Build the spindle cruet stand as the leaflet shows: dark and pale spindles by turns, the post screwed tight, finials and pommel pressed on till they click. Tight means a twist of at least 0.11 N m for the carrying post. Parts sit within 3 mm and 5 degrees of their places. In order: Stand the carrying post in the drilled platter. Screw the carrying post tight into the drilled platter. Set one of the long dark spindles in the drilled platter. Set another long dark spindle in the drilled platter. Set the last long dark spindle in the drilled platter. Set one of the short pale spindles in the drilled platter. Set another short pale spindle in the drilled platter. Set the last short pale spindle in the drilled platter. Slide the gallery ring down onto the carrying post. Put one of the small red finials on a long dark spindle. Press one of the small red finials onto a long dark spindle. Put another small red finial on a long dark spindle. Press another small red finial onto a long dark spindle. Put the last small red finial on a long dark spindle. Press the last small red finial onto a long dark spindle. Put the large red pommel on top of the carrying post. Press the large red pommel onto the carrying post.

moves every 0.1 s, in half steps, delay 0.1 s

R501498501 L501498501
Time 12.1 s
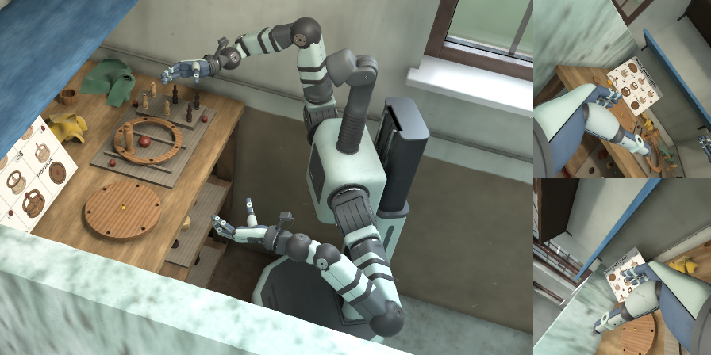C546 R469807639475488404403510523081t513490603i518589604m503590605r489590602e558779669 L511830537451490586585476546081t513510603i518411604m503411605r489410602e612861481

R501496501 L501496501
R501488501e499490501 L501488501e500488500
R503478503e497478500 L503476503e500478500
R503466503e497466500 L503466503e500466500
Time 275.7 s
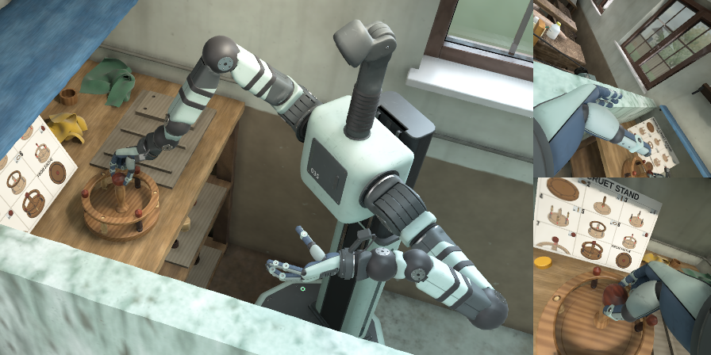C546 R432851578472588462420500560022t511513605i512559605m505537554r492534549e499748592 L539777468420490559560476576081t513510603i518411604m503411605r489410602e654808458

R503502503t502512498i501490497m500501499
R503502503t500504500i500497500m500500501r500500501
Rt499500500i500501500m500499501
Rt499499500r500499501
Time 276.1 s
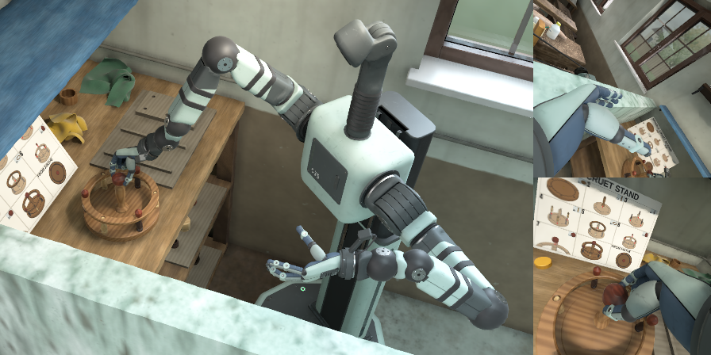C546 R432851578472588462420500560024t512512605i512560605m505537554r492535549e499749592 L539777468420489559560476576081t513510603i518411604m503411605r489410602e654808458

Rt500499500
Rt500499500i500501500
Rt500497500i500503500
Rt500494500i500509500m500500503r500500502
Rt501497500m500500505r500500504
Rt501500500i500505500m500500505r500500505
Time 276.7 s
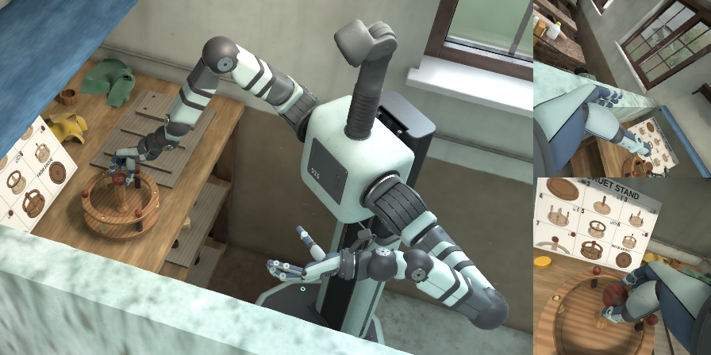C546 R432851579472588462420500560032t511507605i512566605m505536556r492534550e498749592 L539777468420490559560476576081t513510603i518411604m503411605r489410602e654808458

Rt501503500m500500505
Rr500500502
Rr500500501
Rm500500501r500500501
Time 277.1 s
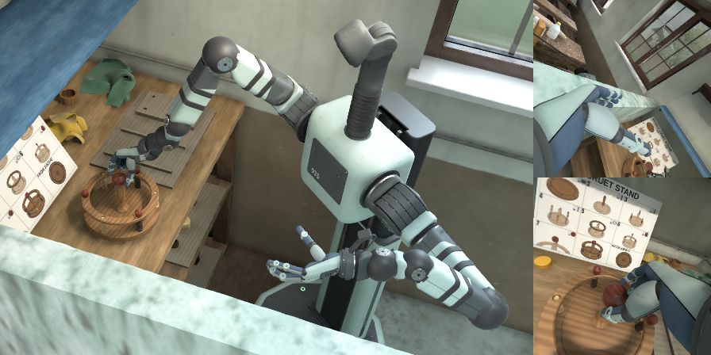C546 R432851578472588462420500560031t512509605i512569605m505536562r492534555e498749592 L539777468420490559560476576081t513510603i518411604m503411605r489410602e654808458

hold
R500496503
R503474506
R509450511t500498500i500502500
R519440523t500494500i500506500
R529438537503500497500t500491500i500509500
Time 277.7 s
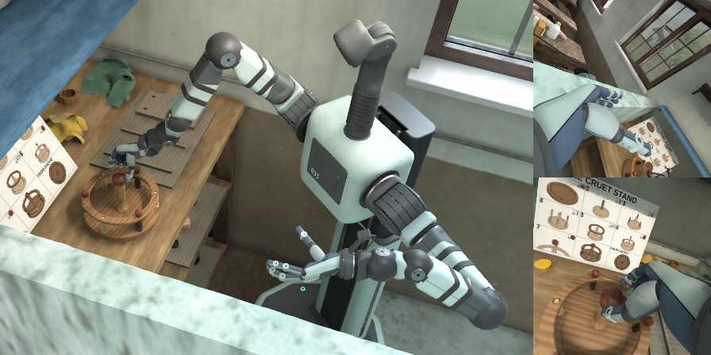C546 R433845580472588462420500560032t512509605i512570605m505536562r492534555e504743596 L539777468420490559560476576081t513510603i518411604m503411605r489410602e654808458

R535432545504500496500t500489500i500510500
R536426547504500496500t500489499i500511499
R536432547503500497500
R535446545503500497500i500504500
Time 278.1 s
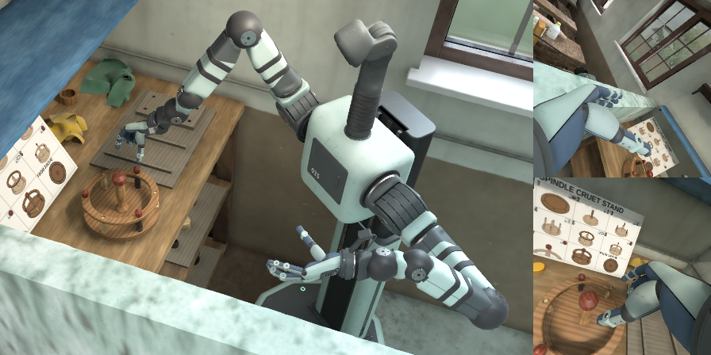C546 R440830589474590465420500560051t512496605i512584605m505536562r492534555e517732605 L539777468420489559560476576081t513510603i518411604m503411605r489410602e654808458

R532472542503500497500
R526494537
R515502522
hold
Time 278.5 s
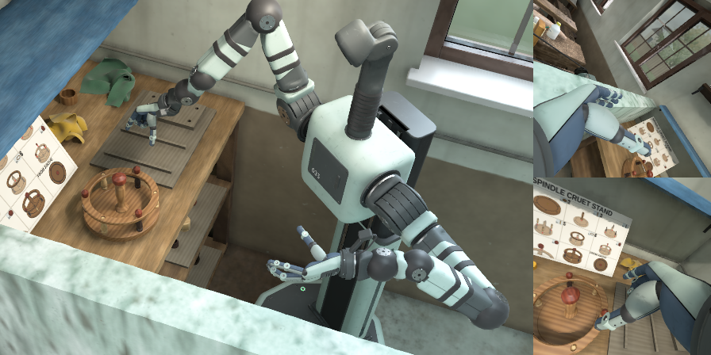C546 R446825597475591466420500560055t512494604i512586605m505536562r492534555e524729611 L539777468420489559560476576081t513510603i518411604m503411605r489410602e654808458

hold
hold
hold
hold
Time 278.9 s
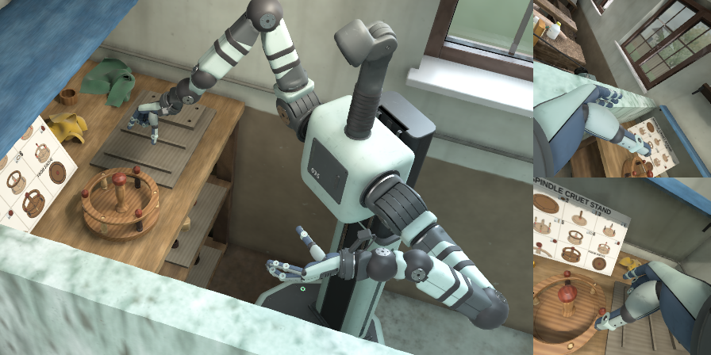C546 R446825597475591466420500560055t512494604i512586605m505536562r492534555e524729611 L539777468420490559560476576081t513510603i518411604m503411605r489410602e654808458

hold
hold
hold
hold
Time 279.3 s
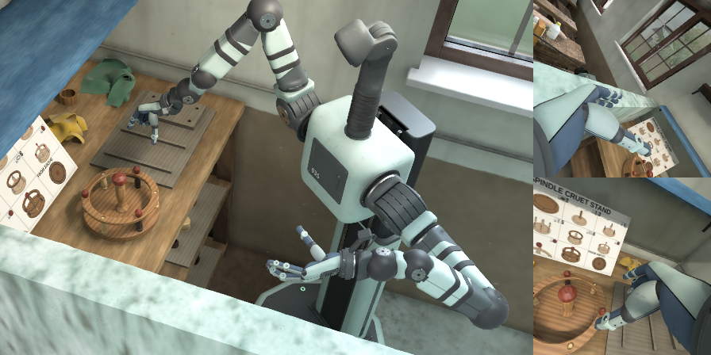C546 R446825597475591466420500560055t512493604i512586605m505536562r492534555e524729611 L539777468420490559560476576081t513510603i518411604m503411605r489410602e654808458

hold
hold
hold
hold
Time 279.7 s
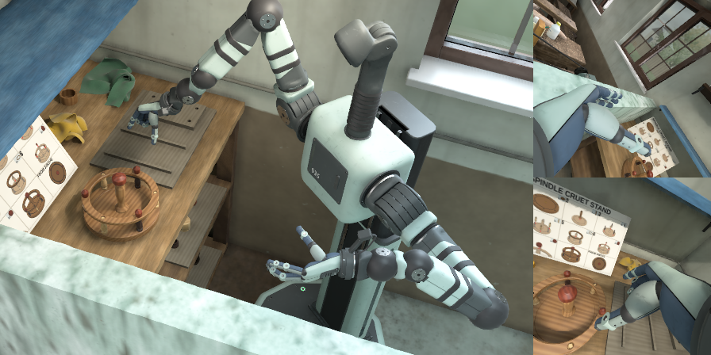C546 R446825597475591466420500560055t512493604i512586605m505536562r492534555e524729611 L539777468420490559560476576081t513510603i518411604m503411605r489410602e654808458

done
